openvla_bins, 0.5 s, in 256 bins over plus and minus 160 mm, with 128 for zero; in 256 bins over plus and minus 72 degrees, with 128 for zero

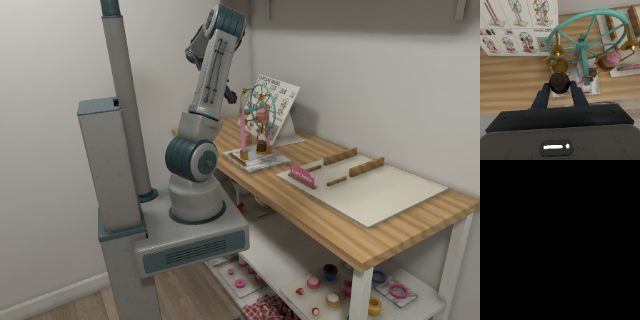R -44 -260 1450, 53 64 56, 47 32 -82, 41. Base. Camera 1464, -5 -92 -39

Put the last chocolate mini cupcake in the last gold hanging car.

132 148 139 127 129 128 93 128 128 128
